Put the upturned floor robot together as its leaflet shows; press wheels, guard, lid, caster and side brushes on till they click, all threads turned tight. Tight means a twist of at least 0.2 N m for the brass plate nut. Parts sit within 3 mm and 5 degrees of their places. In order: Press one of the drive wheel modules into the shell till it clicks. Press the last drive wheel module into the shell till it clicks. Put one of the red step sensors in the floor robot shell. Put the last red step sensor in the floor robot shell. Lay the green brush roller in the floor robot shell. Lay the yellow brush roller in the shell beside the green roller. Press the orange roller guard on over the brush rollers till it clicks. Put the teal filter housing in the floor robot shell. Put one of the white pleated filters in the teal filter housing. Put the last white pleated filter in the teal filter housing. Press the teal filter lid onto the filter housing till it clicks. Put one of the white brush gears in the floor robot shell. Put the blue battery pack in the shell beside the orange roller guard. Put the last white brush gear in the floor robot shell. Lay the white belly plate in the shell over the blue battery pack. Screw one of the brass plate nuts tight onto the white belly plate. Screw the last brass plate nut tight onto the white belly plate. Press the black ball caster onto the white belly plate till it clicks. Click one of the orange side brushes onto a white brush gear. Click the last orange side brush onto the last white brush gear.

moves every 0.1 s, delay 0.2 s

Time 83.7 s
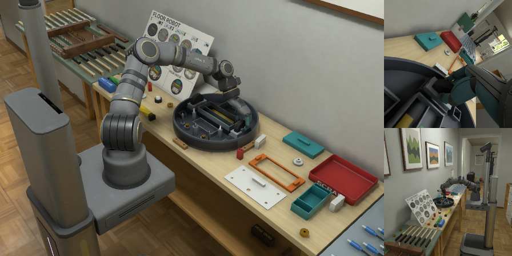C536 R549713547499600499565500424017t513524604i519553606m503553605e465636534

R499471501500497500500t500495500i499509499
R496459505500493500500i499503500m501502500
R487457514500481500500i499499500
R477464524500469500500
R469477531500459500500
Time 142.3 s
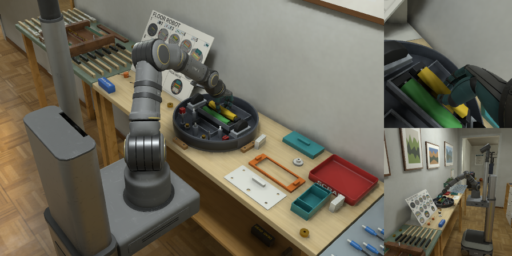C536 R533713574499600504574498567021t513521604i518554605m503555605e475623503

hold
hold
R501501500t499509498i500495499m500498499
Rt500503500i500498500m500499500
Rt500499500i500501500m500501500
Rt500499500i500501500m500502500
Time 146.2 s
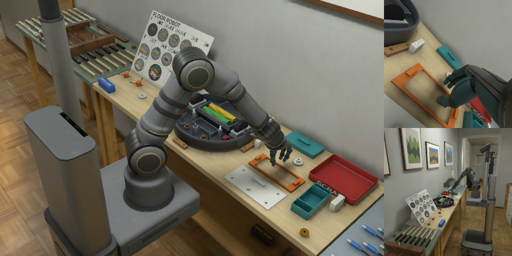C536 R574715501500600500576500565031t512518604i518560606m503561606e503613466

R500527501t500482500i500518500m500518500
R500528501t500483499i500514500m500517499
R500524500i500511499
R500516500
R501510500m500502500
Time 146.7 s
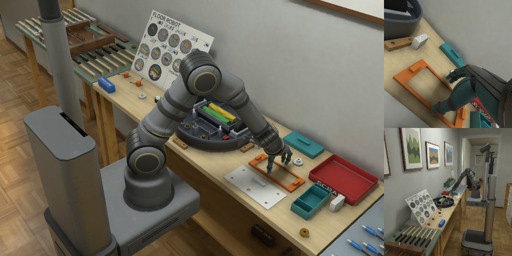C536 R574722501500600500576500565071t512498605i518581606m503581606e509616465

R501505500
hold
hold
hold
hold
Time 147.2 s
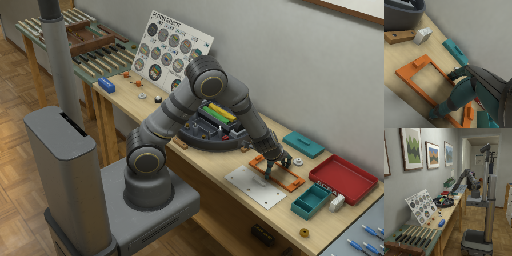C536 R574727501500600500576500565081t512492604i518587605m504587605e512618465

hold
R500500500
hold
R499501500m500501500
hold
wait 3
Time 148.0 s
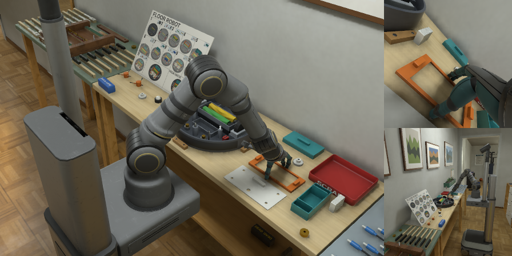C536 R574727501500600500576500565081t512492604i518587605m503588605e511618465

Rt500508501i500495500m500495500
hold
Ri500495500m500494500
R500501500t501500500i499500500m500494500
Rt500499500m500494500
Rt500503501i500496501m500499501
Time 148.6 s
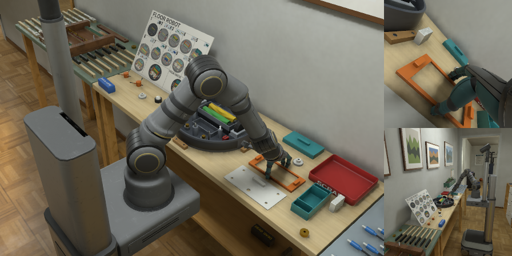C536 R574727501500600500576500565074t512497604i518584605m503585605e511618465

Rt500511501i500493501m500498501
Rt500517501i500490501m500497501
Rt500518501i500490501m500496500
Rt500516501i500489501m500495500
hold
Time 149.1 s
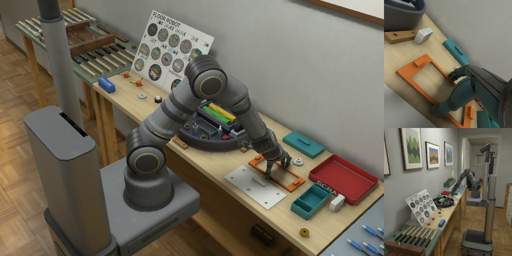C536 R574727501500600500576500565072t512499605i518582605m503583605e511618465

R500495500t501515501
R500487500
R500472501
R499457502
R495442509
R488436518499500501500
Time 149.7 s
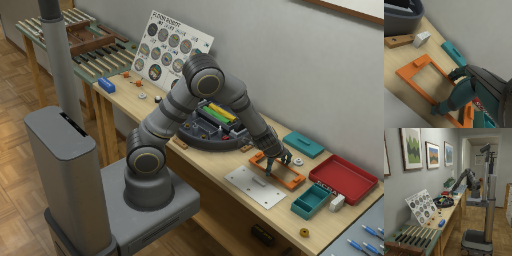C536 R574722501500600500576500565072t512498605i518582605m503583605e509616464

R478444535
R469458550498501502500
R462476562498501502500
R458488569497501502500
R456495572498500502500
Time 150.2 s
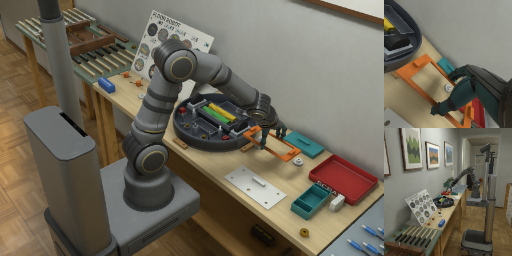C536 R567701512499600499576501565072t512498605i518582605m503583605e493608468

R455498574498500502500
R455499574498500502500
R455499574
R455500574498500501500
R455501572e478517541
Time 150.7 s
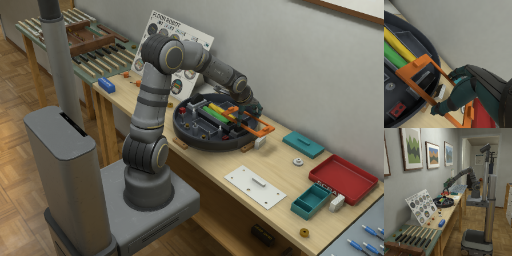C536 R550699540496600495576506565072t512498605i518582605m503583605e485609478

R456506569498500502500e479521542
R460512563
R471521546
R482526528
R492524513
